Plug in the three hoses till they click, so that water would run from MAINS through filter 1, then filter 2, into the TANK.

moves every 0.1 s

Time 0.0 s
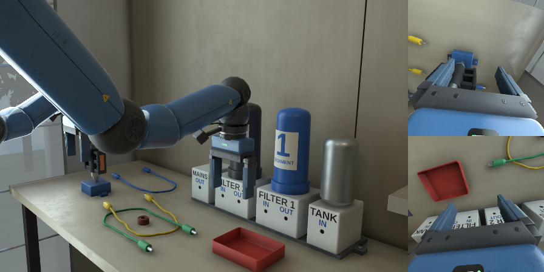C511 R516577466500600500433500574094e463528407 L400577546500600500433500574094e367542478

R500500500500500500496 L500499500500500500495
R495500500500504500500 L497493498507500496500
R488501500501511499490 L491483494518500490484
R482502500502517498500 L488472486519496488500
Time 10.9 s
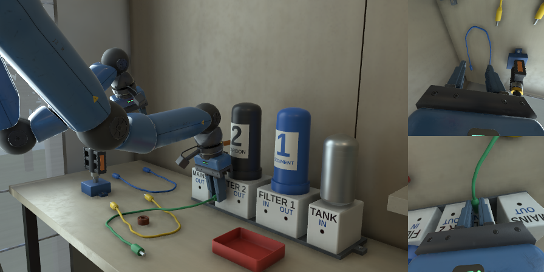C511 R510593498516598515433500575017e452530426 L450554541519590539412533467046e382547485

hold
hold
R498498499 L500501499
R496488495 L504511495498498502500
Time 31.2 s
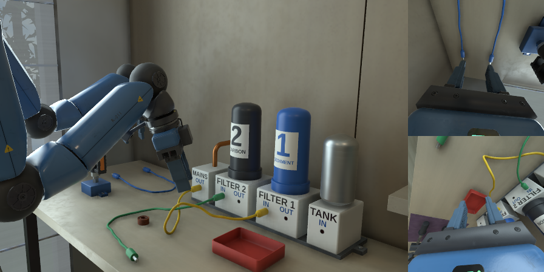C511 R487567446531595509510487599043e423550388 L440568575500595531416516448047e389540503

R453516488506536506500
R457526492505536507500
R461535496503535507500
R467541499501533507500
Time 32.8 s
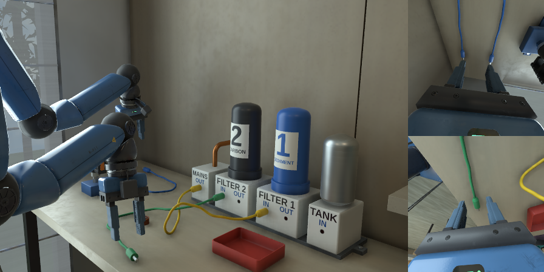C511 R459595444510598482586500550046e418550384 L440568575500595531416516448047e389540503

R503508493500500500495
R506517486501500500492
R505520488
R503518493
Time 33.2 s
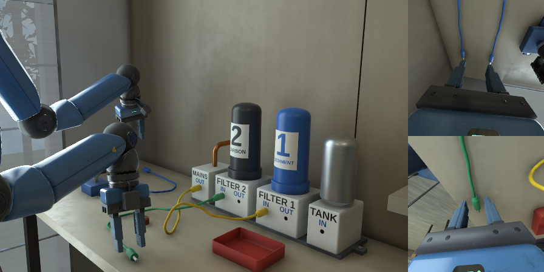C511 R460601440510598482587500550038e416550380 L440568575500595531416516448047e389540503

R502511498
hold
hold
R500500500500500499462
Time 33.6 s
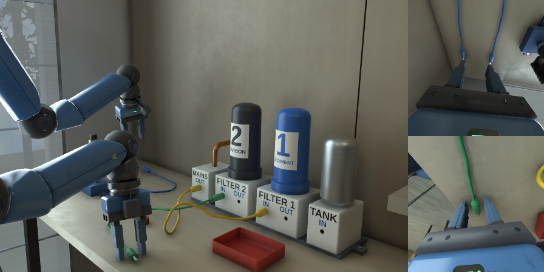C511 R461604439510598482586500550038e416550380 L440568575500595531416516448047e389540503

hold
hold
hold
hold
hold
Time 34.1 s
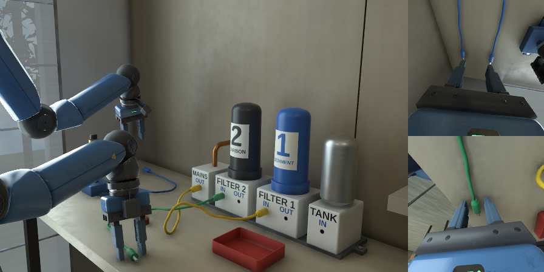C511 R461604439511598483587499550038e416550380 L440568575500595531416516448047e389540503

hold
R500500500500500500500
hold
hold
hold
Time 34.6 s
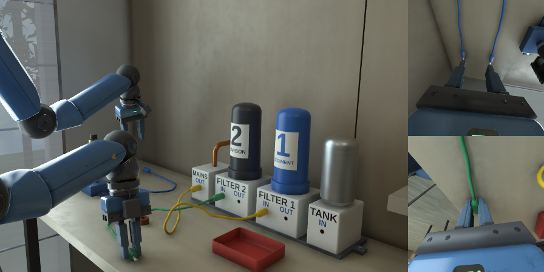C511 R461604439511598482586500550016e416550380 L440568575500595531416516448047e389540503

hold
R501486503509500495500
R502470506517499491500
R501457509515496492500
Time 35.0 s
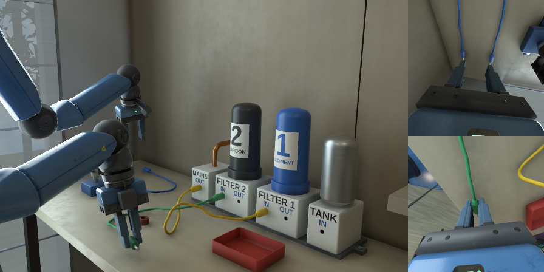C511 R461595441519598498585485550016e413550374 L440568575500595531416516448047e389540503

R500449514511492493500
R500447522511488492500
R500449528512485491500
R500449529512484490500
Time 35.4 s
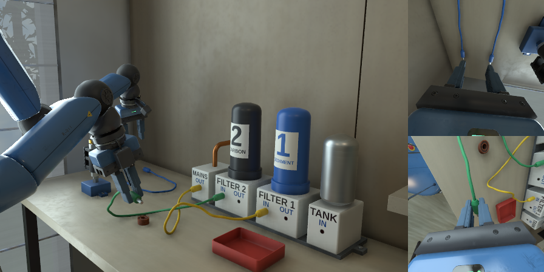C511 R461572451530594519571465561016e413550373 L440568575500595531416516448047e389540503

R500449529512484489500
R500449527509484490500
R502449526505484490500
R509450525501483488500
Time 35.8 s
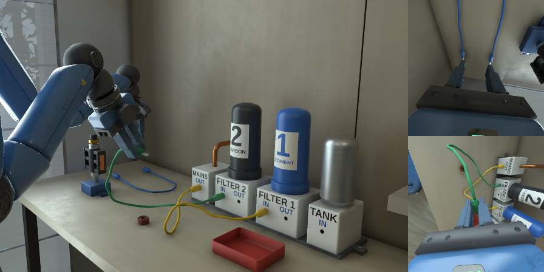C511 R462549462537585537547448571016e417550381 L440568575500595531416516448047e389540503

R519453522499481486500
R532462516495480485500
R544473509491480483500
R552487500489482483500
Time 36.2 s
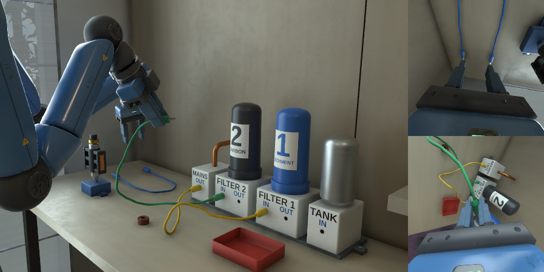C511 R478534468545579541511449586016e425548397 L440568576500595531416516448047e389540503

R554499493487484485500
R553511489485484488500
R550520488484484491500
R545529487482484497500
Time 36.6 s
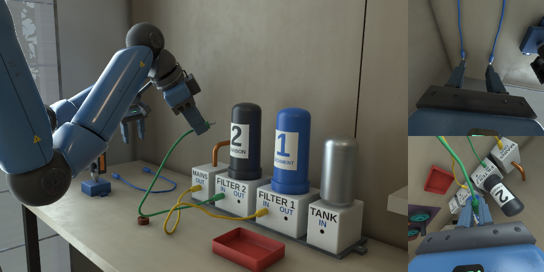C511 R501540463547581534482471594016e432547399 L440568575500595531416516448047e389540503

R541535487480484502500
R536540486480484505500
R533543486483484507500
R530544486486485508500
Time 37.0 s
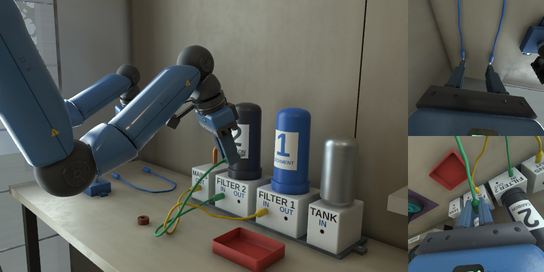C511 R517558458533592521460494591016e442544402 L440568575500595531416516448047e389540503

R528544486488485508500
R527545487490484507500
R528545489493484506500
R528545493496486505500
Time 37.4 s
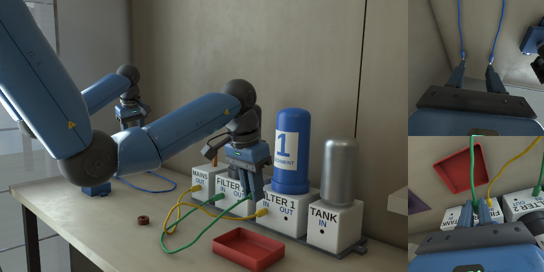C511 R530578452518597514440500580016e452540403 L440568575500595531416516448047e389540503

R526544497498489503500
R520537503499494501500
R513527507
R506514506
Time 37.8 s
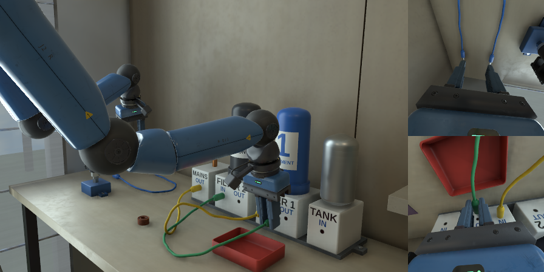C511 R538593453515598514434500575016e459536405 L440568575500595531416516448047e389540503

hold
hold
hold
R505500501
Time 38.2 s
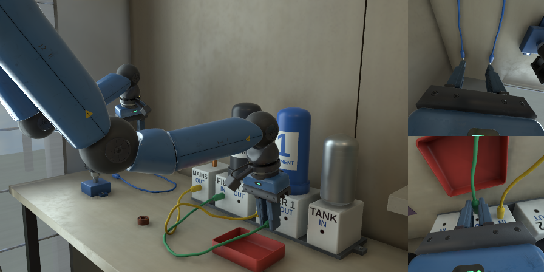C511 R538593454515598514434500575016e460535406 L440568575500595531416516448047e389540503

R510500503
R510499504
R506500504
R504499504
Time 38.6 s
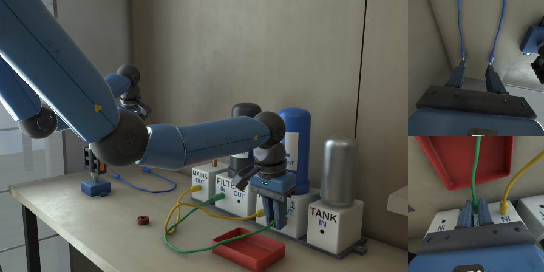C511 R542593455515598514434500575016e463532407 L440568575500595531416516448047e389540503

R503499503
R504499504
R506499505
R505500504501499499500
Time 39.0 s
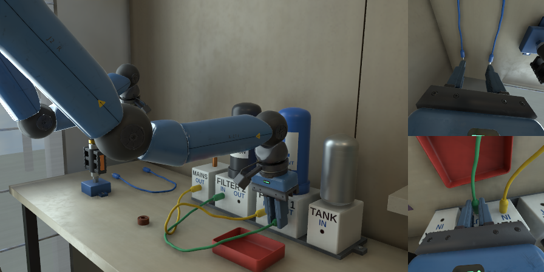C511 R543593456514598513434500575016e465531409 L440567575500595531416517449047e389540503

hold
hold
R508499507
R512499512
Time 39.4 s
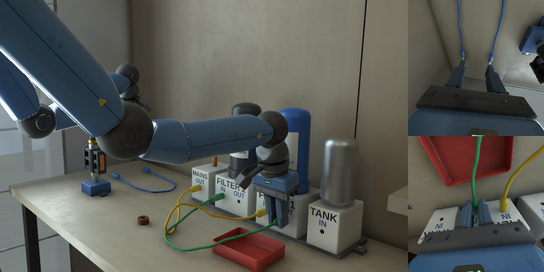C511 R544593457514598514433500574016e466530409 L440567575500595531416517449047e389540503

R515500514501500498500
R517500515502500497500
R518500515
hold
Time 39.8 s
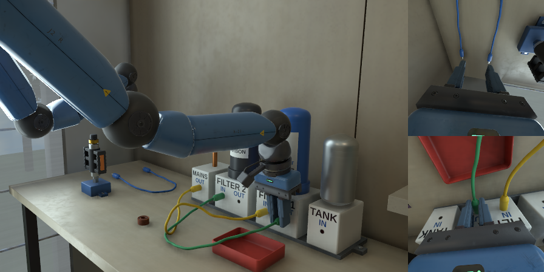C511 R545593458514598513433500575016e470526411 L439567574500595531416517449047e389540503

hold
R513500511
R508500507
R503500503503500497500
